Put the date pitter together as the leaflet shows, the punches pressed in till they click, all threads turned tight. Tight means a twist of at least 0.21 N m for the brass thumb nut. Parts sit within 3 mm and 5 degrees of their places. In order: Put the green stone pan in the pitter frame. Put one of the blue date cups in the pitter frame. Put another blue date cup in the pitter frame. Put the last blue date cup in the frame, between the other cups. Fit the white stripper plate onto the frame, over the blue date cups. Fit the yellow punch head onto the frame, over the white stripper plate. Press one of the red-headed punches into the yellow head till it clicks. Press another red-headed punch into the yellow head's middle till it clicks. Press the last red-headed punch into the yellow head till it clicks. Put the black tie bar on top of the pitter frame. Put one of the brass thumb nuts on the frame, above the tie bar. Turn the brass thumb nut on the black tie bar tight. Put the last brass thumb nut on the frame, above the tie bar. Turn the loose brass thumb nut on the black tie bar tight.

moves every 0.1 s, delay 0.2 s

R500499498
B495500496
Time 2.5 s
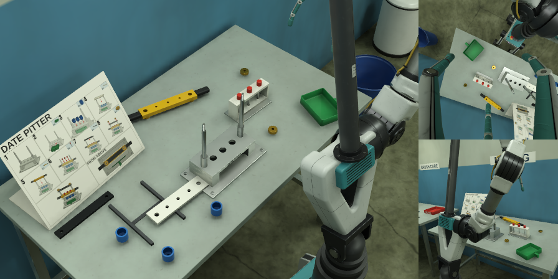C546 R588764612500600500425500433175t500404700i583548700m417548700e668727594

B482499485
B466497471
B454497461
B448497456
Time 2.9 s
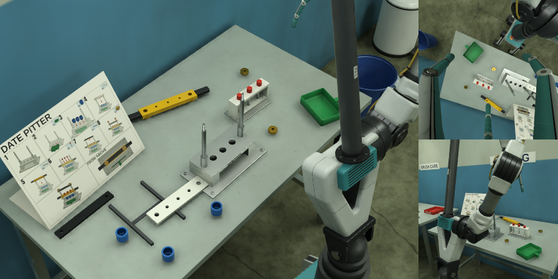C546 R593764610501600499424500435175t500404700i583548700m417548700e672728591

B449497457
B457497464
B472499477
hold
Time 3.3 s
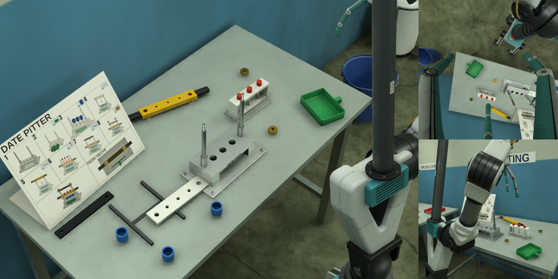C546 R623764595499600500416499445175t500404700i583548700m417548700e696728568

hold
hold
hold
hold
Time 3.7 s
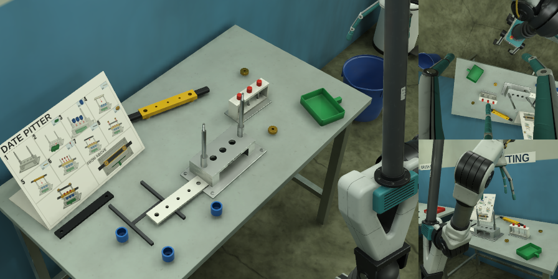C546 R627764592500600500415500448175t500404700i583548700m417548700e703727559

hold
hold
hold
hold
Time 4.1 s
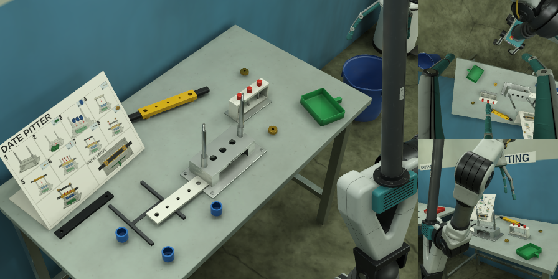C546 R627764592500600500415500448175t500404700i583548700m417548700e703727559

hold
R499503500t500501500i499500500m501500500
R499507502t500507500i494497500m506497500
R499507502t500512500i490494500m510494500
Rt500511500i490494500m510494500
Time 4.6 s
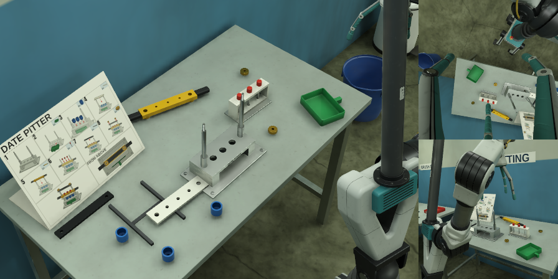C546 R627764592500600500415500447175t500404700i583548700m417548700e703728559

Rt500511500i491494500m509494500
Rt500511500i491494500m509494500
R500499498t500511500i491495500m509495500
Rt500511500i490495500m510495500
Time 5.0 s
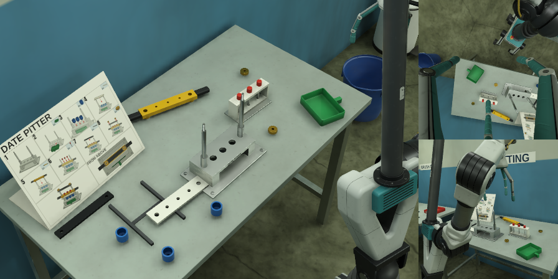C546 R627766593500600500415500448150t500419700i570541700m429541700e704728560

Rt500511500i490495500m510495500
Rt500511500i490495500m510495500
R499498497t500511500i490494500m510494500
Rt500511500i490494500m510494500
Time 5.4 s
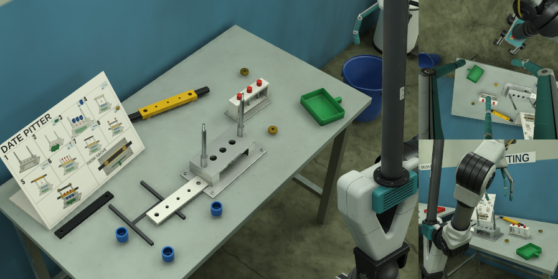C546 R627766593500600500415500448121t500434700i558534700m442534700e704728560

Rt500511500i490494500m510494500
Rt500512500i490494500m510494500
Rt500512500i490494500m510494500
Rt500512500i490494500m510494500
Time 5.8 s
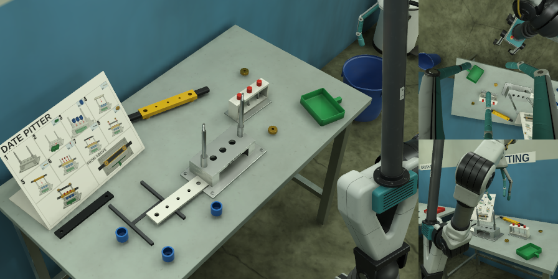C546 R627766592500600500415500448092t500448700i545526700m455526700e704728560

Rt500512500i490494500m510494500
Rt500512500i489494500m511494500
R501499499t500513500i489494500m511494500
R504499500t500506500i489494500m511494500
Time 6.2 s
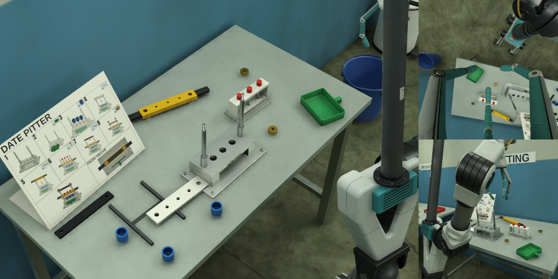C546 R627766592500600500415500448062t500464700i533519700m467519700e704728560

R509499503501499501500t500506500i495497500m505497500
R515499505501499502500t500502499i499499499m501499499e515508498
R521499508501498504500t500509498i492495497m508495497e520511495
R527500510501498504500t500501500i499499500m501499500e524513493
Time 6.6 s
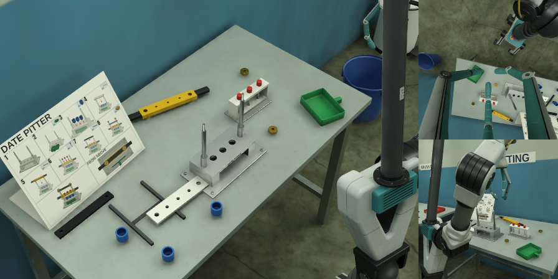C546 R628766593500600500415500447035t500476700i520512700m480512700e705728560

R532502512502497505500t500505499i493496499m507496499e528517493
R537505514502497505500t500497501i503501501m497501501e532521493
R541508515502496506500i502501501m498501501e535525492
R545511515501494507500e537529492
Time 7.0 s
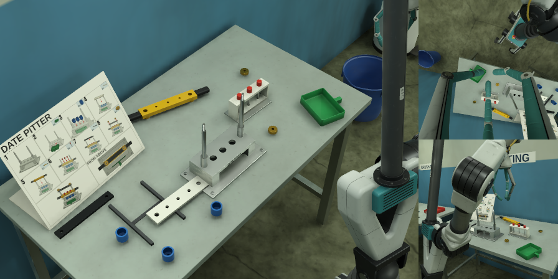C546 R636766597495600501416496445026t500481699i517510699m483510699e712732558

R547515516501493507500e538533493
R548520516502491508500e539538494
R547525516502489508500e539543496
R545531516502487508500e538547499
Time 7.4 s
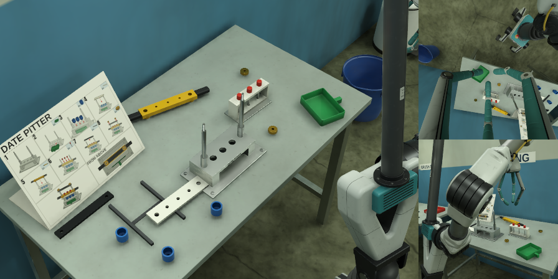C546 R650770602487599502420490441029t500479699i518510700m482510700e723741554

R542536516501485508500e535551502
R536542517501483509500e532554506
R529546517502481509500e528557510
R520550517503478509500e524559515
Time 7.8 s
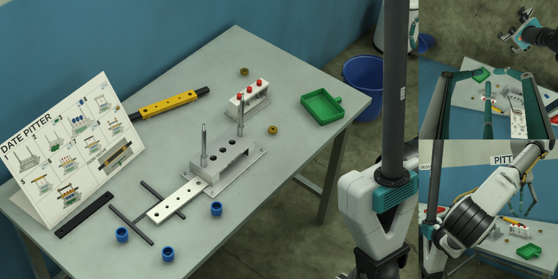C546 R665779608477597501430484430029t500479699i518510700m481510700e736755553

R511553516503475508500e519559519
R501554515504472508500e513558524
R492554515505470507500e506556530
R483552514506468506500e500554535
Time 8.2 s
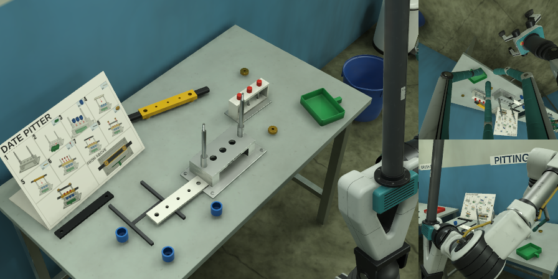C546 R672796614466594496451479415029t500479699i518510700m481510700e745774557

R474550513507467505500e494549538
R466546511508465505500e489544540
R460542509509464504500e484536541
R456537507510462503500e480528542
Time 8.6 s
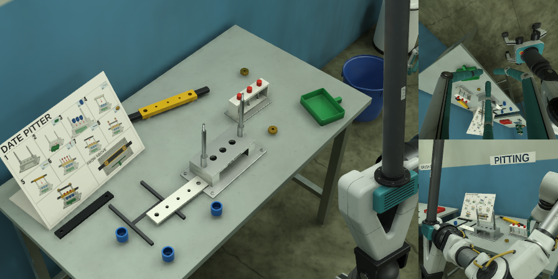C546 R668813619461591489485482403029t500479699i518510700m481510700e746792567

R453532505511462501500
R452528503511462500500e473516543
R453523501512463500500
R455519499512463499500e470507538
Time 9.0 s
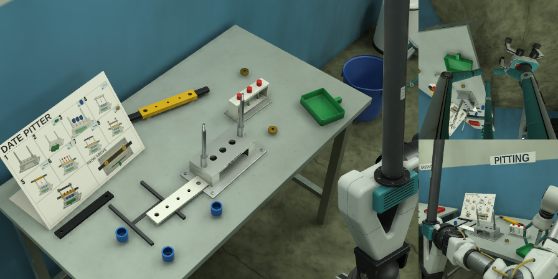C546 R655827621464591482527492404029t500479699i518510700m481510700e739803582

R457516498513464497500e472495533
R460513499513466496500e471486530
R464509499513467495500e471481527
R468507498513469494500e472481524
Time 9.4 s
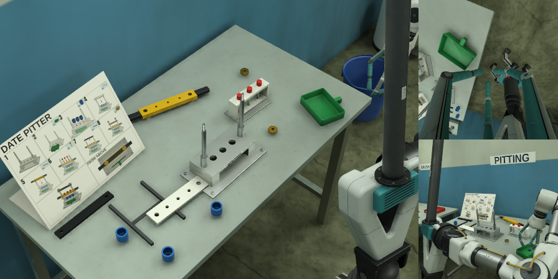C546 R639835622474595481568504426029t500479699i518510700m481510700e726804597

R472506498512472494500e474480520
R477505498511474494500e477481516
R481503499510477494500e480482513
R485501500509480494500e481483511
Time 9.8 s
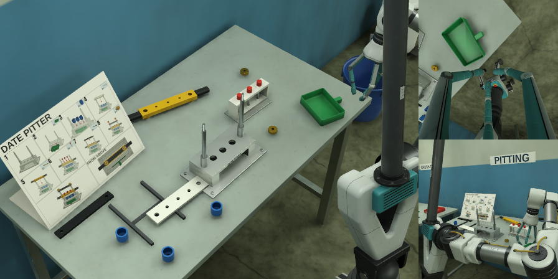C546 R630838622485598487587507452029t500479699i518510700m481510700e719799604

R487500500508483494500e485483508
R490499500506485495500e487485506
R492499500505488495500e491487504
R494499500504491496500
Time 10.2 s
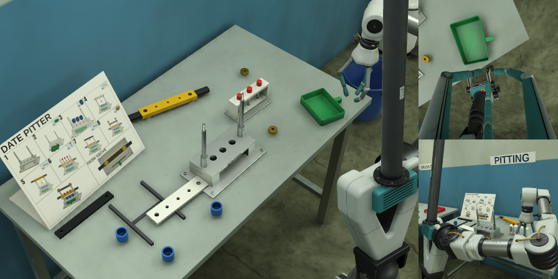C546 R625840623494600494597504475029t500479699i518510700m481510700e712793608

R496499500503494497500
R498499499502496499500
hold
hold
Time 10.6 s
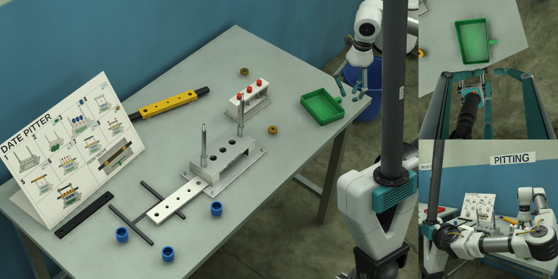C546 R623840624500600499599500487029t500479699i518510700m481510700e708789609

hold
hold
R499499500500496500500
R499500503500492501500
R499501506500486502500
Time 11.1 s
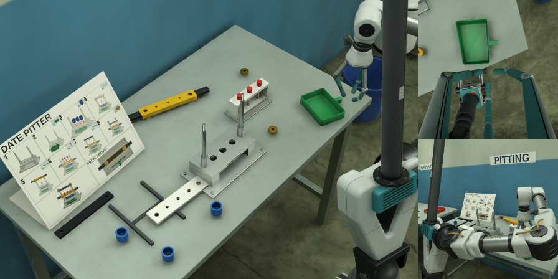C546 R623840624500600500599500489029t500479699i518510700m481510700e708789609

R499502509499482502500
R499502511499478503500
R499503511499477503500
R499503511500476503500e505505498
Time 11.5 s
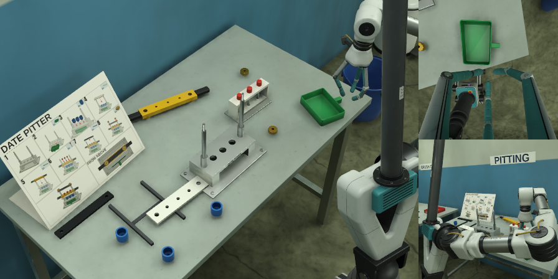C546 R623840626498600499600502501029t500479699i518510700m481510700e709790609

R499503510500476503500e504502498
R499502511500476504500e502503499
R499503510500476504500
R499503510500476504500
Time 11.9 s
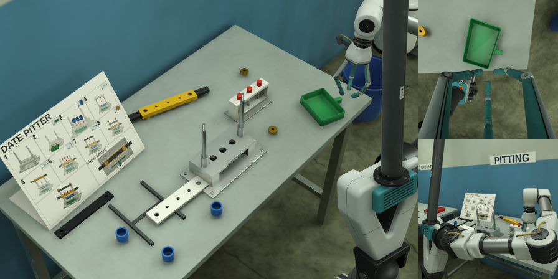C546 R623842630495600497596505528029t500479699i518510700m481510700e709791609

R499503509501476504500
R499503509501476504500
R499503509501476504500
R499503509501476504500
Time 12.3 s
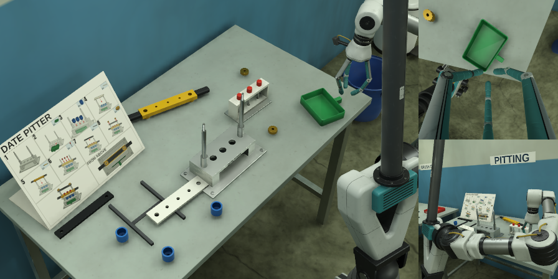C546 R622843633492600495584509553029t500479699i518510700m481510700e710793609

R499502508502476505500
R499503507502476505500
R500503507502476505500
R499503507502476505500
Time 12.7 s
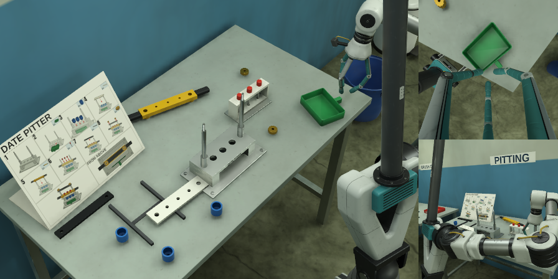C546 R622844636488599494566512574029t500479699i518510700m481510700e710794609

R499503507502476505500e502503499
R499506510503476505500
R499510513503477505500
R498514514503477505500
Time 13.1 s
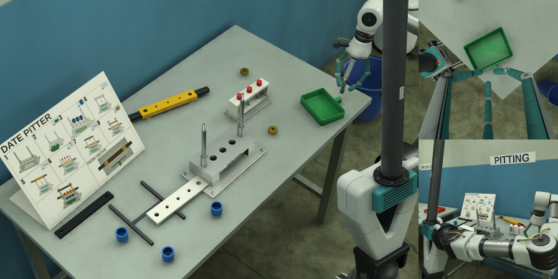C546 R621846639485598492543514589029t500479699i518510700m481510700e711796609

R498517513503478505500
R499516508503481504500
R500512504503485503500
R500507501
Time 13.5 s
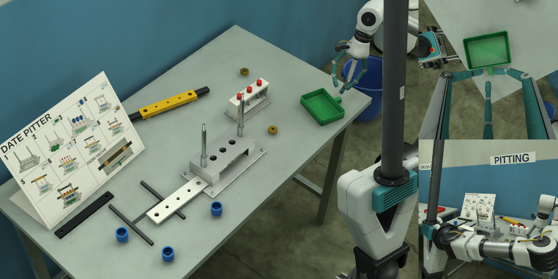C546 R621850644481598490517513598029t500479699i518510700m481510700e711798609

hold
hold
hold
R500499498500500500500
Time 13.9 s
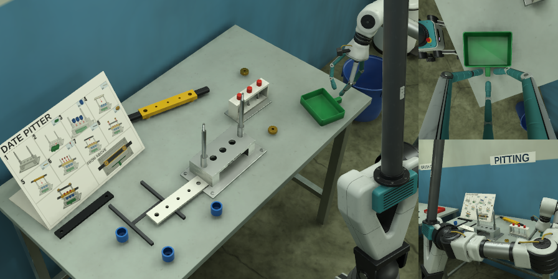C546 R621854645480597490504511599029t500479699i518510700m481510700e711799609

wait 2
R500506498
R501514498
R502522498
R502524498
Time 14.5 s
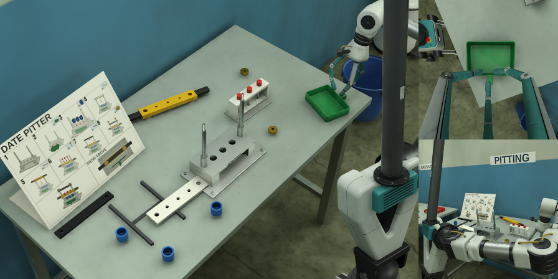C546 R621856645480597490504511599029t500479699i518510700m481510700e712800609

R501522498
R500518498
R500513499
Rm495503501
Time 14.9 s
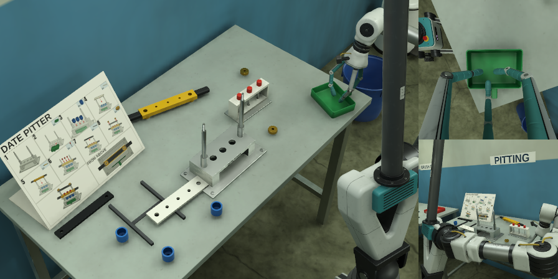C546 R621862645480597490504511599027t500479699i518510700m485509699e713802608

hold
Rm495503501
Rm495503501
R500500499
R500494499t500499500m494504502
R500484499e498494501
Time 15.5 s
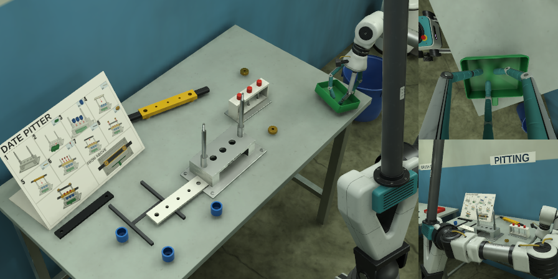C546 R621865645480598490504511599028t500479699i518510700m483509699e713803608

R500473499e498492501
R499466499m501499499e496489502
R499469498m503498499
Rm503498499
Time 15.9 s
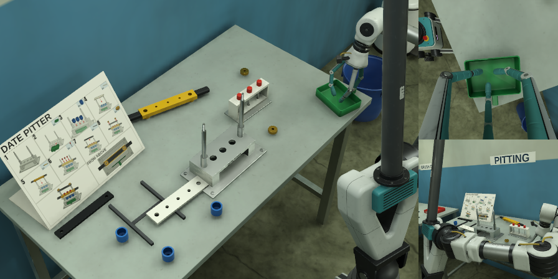C546 R621860645480598490504511599033t500478699i518510700m478513701e713801608

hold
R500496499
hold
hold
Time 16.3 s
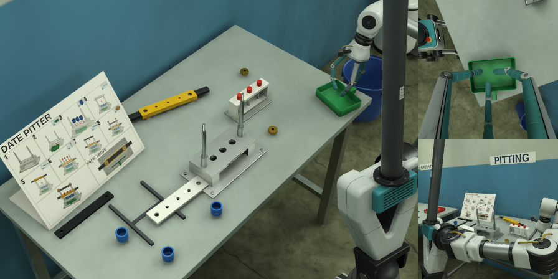C546 R621854645480597490504511599031t500478699i518510700m481511700e712799609

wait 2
R506497504500499499500
R514496512501498498500
R526496522503495495500
R533497528504493493500
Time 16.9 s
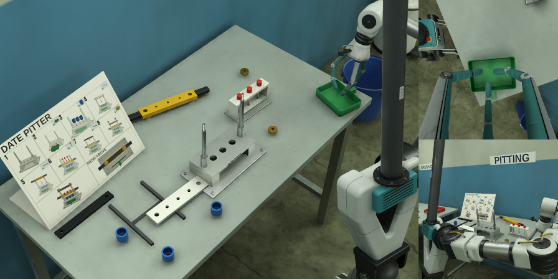C546 R622853645481598490503511599031t500478699i518510700m481511700e712799609

R533499528504493493500
R528501523503494494500
R518501514
hold
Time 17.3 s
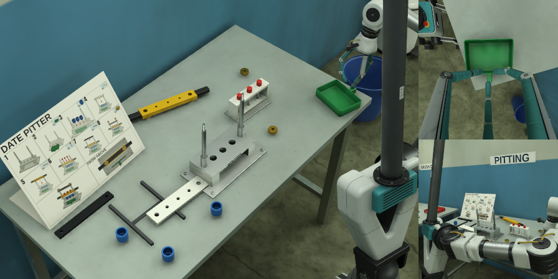C546 R632853655487599492497507600031t500478699i518510700m481511700e712799608

hold
hold
hold
hold
hold
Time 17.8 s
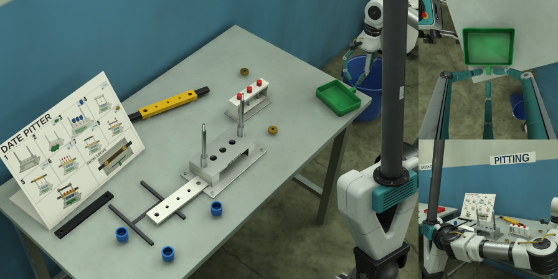C546 R636854658490599493495506600031t500478699i518510700m481511700e713799608

R500506499
R500514499501501500500
R500522499
R500524499
R500522498
R500518498
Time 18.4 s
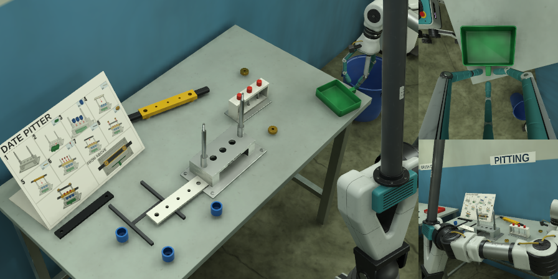C546 R636858658490599494496506600031t500478699i518510700m481511700e713800608

R500511498
hold
hold
hold
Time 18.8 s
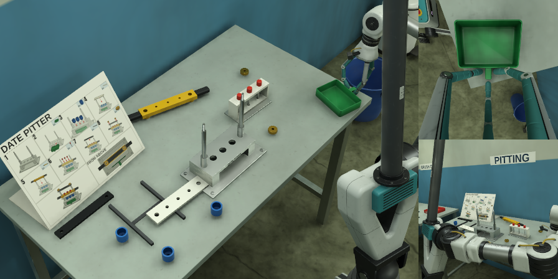C546 R636864658490599494496506600031t500478699i518510700m481511700e714802608

hold
Rt500505500i495497500m505497500
hold
Rt500505500i495497500m505497500
Rt500505500i495497500m505497500
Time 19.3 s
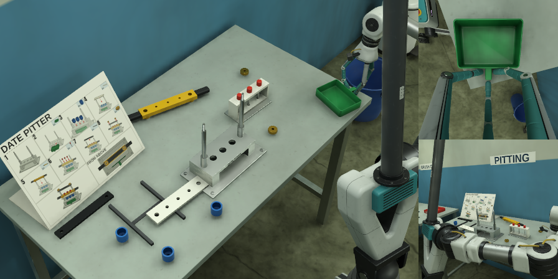C546 R636865658490599494496506600025t500481699i516509700m483510700e714802608

Rt500505500i495497500m505497500
Rt500500499i499500500m505497500
Rt500505498i493496497m506497497
Rt500512495i484490492m515492493
Rt500520493i476485488m521488489
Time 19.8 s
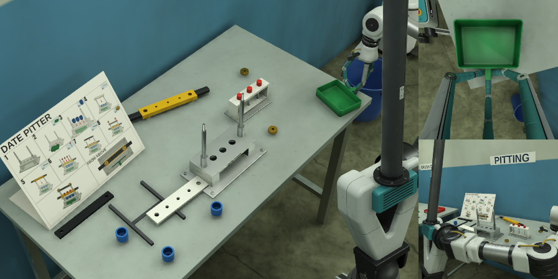C546 R636865658490599494496506600017t500485700i513508701m488507700e714802608

Rt500520493i476485488m521487490
R499498499
Rt500518494i477484489m520488491
hold
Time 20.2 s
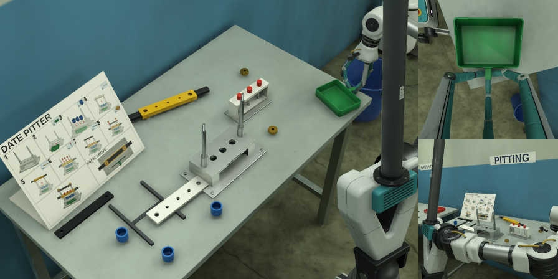C546 R636865658490599494496506600012t500487698i511507699m491505698e714802608

Ri477483489
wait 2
R499488497e498494501
R497477495
R490469486500503500500
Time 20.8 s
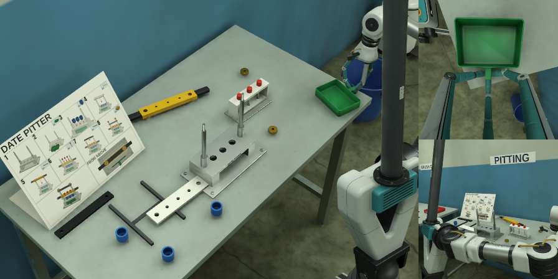C546 R636865658490599494496506600012t500487698i511507699m491505698e714802608

R482468475500506500500i477482488m520489491
R473475463500511500500
R467482453500514501500
R462489447501516501500
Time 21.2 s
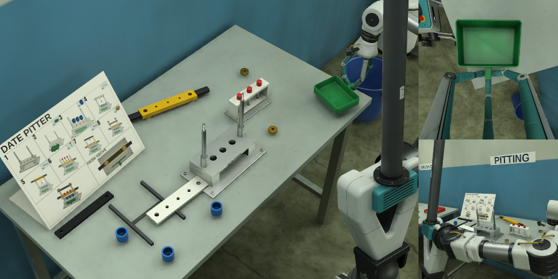C546 R633856653489599494500506600012t500486699i511507699m491505698e713799608

R459491444501517502500e493495504
R458492443500517502500e490493506
R458492442500517502500e486491508
R459493442499517502500t500519493i477482488m519489492e479491511
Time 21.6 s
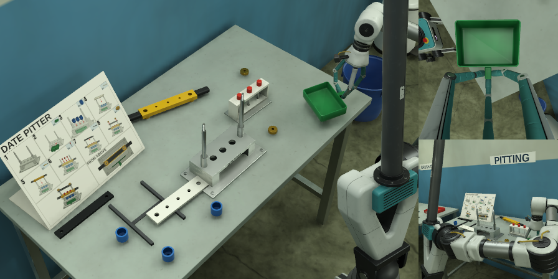C546 R620853637488599498518504598012t500486699i511507699m491505698e712798609

R459493442500517501500e475489513
R459492442500517502500e470488514
R459493442500517502500e464487515
R458493442499518502500e460483515
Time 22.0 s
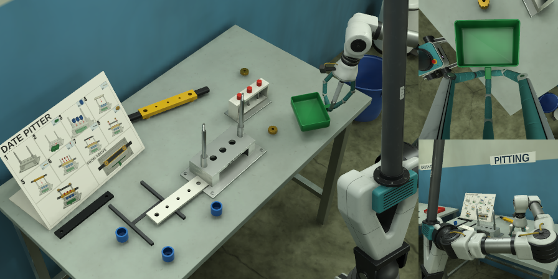C546 R607851618486599501536504593011t500486699i511506699m492505698e705794612

R458492442499518502500i477481488m518489492
R458492442499517502500
R459493442500517502500
R459493443500517502500e440475507
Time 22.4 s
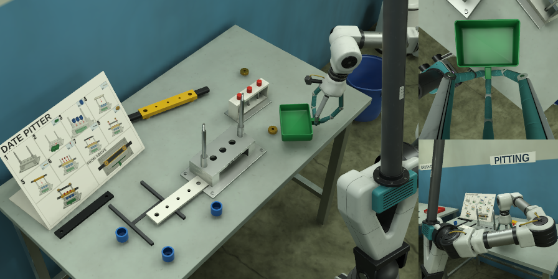C546 R593849600485599504554505584011t500486699i511506699m492505698e691788617

R459493443500517502500
R458492442500517502500
R458493442499517502500
R458493442499517503500e431472487
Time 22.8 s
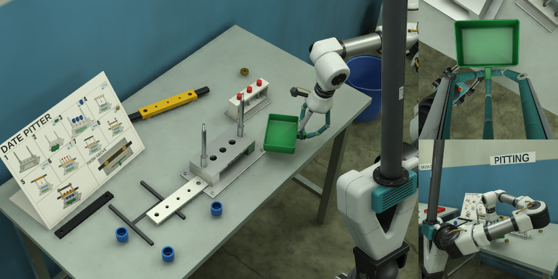C546 R580846582485599507569506573011t500486699i511506699m492505698e670779620

R459493442499517503500
R459493442500518503500
R460495443500518502500
R463504450500516502500t501519493i477480488m517489493
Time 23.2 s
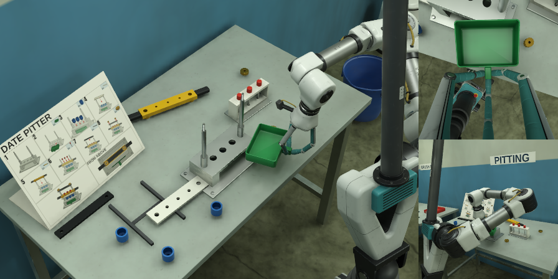C546 R566844563484598509581508558011t500486699i511506699m492505698e646769616

R469514457499513502500e449491475
R479528471499508502500
R488536483
R495534493
